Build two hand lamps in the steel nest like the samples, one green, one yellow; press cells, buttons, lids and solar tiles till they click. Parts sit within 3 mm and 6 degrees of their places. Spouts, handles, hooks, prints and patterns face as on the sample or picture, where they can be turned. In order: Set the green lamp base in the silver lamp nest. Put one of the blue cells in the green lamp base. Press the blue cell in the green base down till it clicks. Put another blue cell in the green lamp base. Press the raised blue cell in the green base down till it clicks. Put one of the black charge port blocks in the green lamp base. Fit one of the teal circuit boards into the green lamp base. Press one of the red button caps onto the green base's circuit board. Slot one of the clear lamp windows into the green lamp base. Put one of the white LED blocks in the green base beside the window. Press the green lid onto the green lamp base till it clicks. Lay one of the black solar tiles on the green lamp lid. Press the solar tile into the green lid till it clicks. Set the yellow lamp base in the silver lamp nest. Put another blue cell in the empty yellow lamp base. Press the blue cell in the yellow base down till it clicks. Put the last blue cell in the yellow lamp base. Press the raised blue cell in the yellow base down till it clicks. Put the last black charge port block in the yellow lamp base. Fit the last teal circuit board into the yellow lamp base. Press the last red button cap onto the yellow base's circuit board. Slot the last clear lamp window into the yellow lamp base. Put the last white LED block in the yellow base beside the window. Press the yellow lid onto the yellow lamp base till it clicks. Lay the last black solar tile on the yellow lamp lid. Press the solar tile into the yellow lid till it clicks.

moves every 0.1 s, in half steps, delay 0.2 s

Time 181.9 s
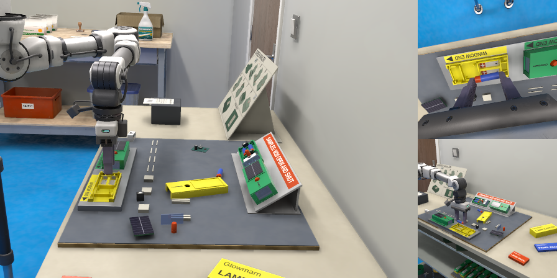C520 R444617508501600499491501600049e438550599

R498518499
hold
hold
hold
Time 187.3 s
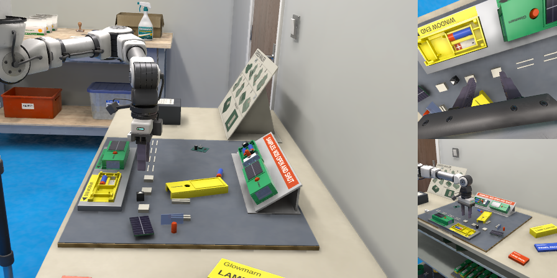C520 R468617519500600500503500600058e433550603

R608502537500510500500
R609500540501508498500
R605502538501508498500
R598508536501508498500
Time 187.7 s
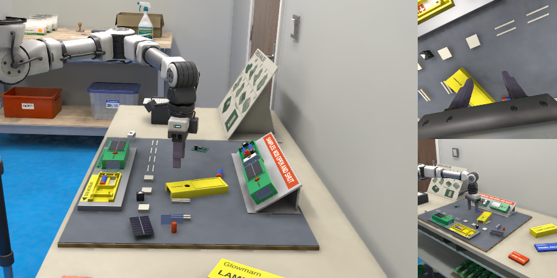C520 R490617527499600500510500600061e436551601

R581518528501506498500
R561526519501504498500
R535530510
R511528504
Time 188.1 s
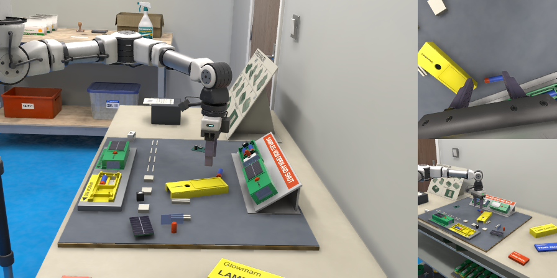C520 R510619534499600500515500599061e442553595

R500518500
hold
R500502500
hold
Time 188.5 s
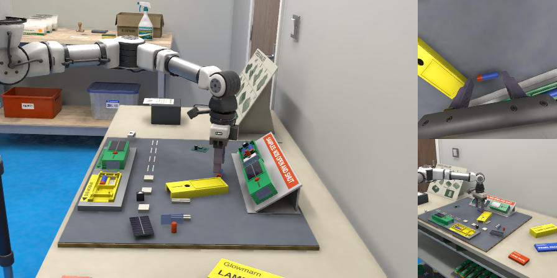C520 R514624536500600500516500599061e443556593

R500502500
R501512498
R501522498498502499500
R500524500
R500516500500500500500
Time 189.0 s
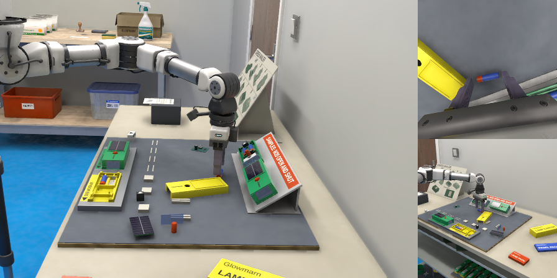C520 R514626535500600501516499599061e444556593

R500508500
hold
hold
R500500500500500500484
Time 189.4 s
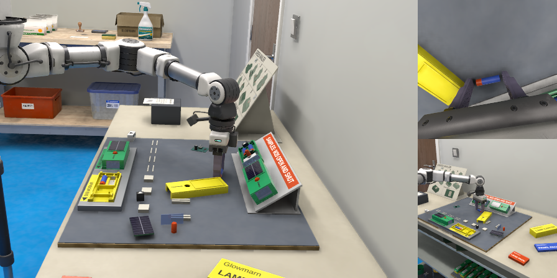C520 R514629535500600500516500599061e444558593

hold
hold
hold
hold
hold
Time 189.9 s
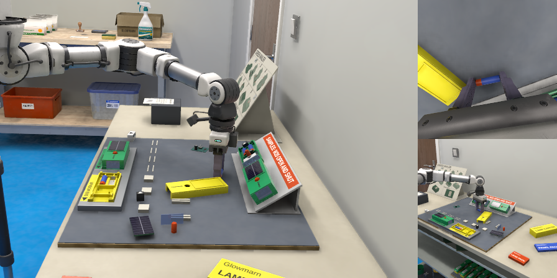C520 R514629535500600500516500599049e444558593

hold
R500500500500500500495
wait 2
R494472498
R483444494500498500500
R451430481500494500500
R417440470500490500500
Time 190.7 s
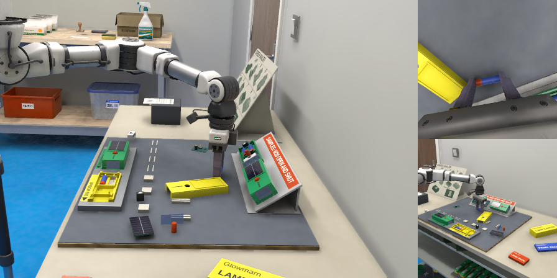C520 R513625535500600500516500599049e443557593

R390462458500490500500
R374484455499490502500
R368498453499488502500
R367502450499488502500
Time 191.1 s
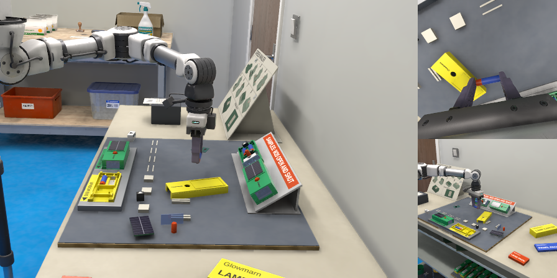C520 R496614528501600500510500599049e438550598

R367502450499488502500e488498511
R371500451499490502500e494498506
R378502454499490502500e503500497
R392506459499490502500
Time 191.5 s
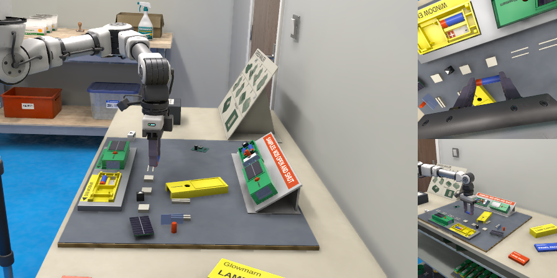C520 R472614520501600500503500600049e434548603

R412516468
R434526475499496502500
R464530488
R487530494
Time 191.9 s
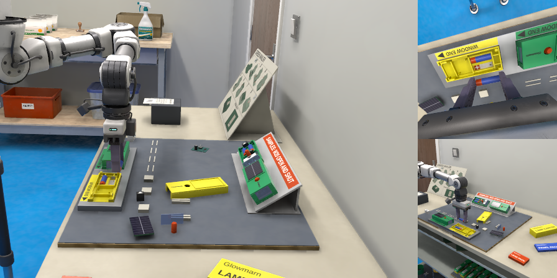C520 R448616511501600499496501600049e435548601

R498520499500500500500
hold
hold
hold
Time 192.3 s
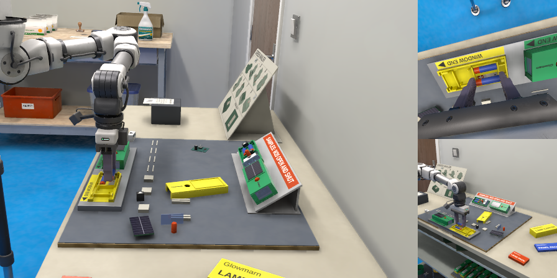C520 R445621510501600499495501600049e437550600

R500502500
R501504498
R501508498
R501510498
R500510500
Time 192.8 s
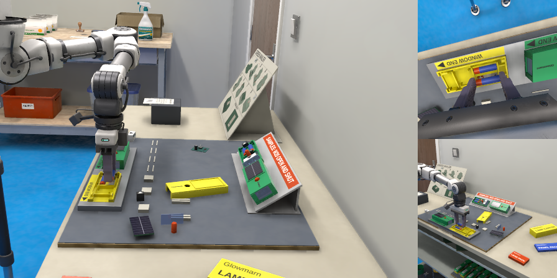C520 R445622509501600499496501600049e437550600

R500508500
R500508500
hold
hold
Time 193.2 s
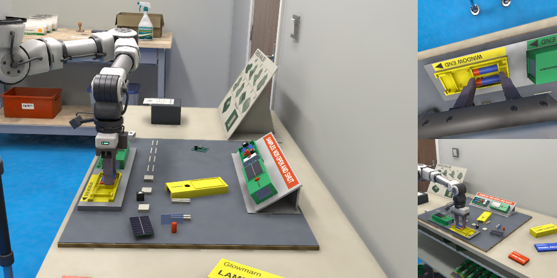C520 R445624509501600499496501600049e437551600

hold
R500500500500500500510
R500500500500500500506
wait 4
R500494500
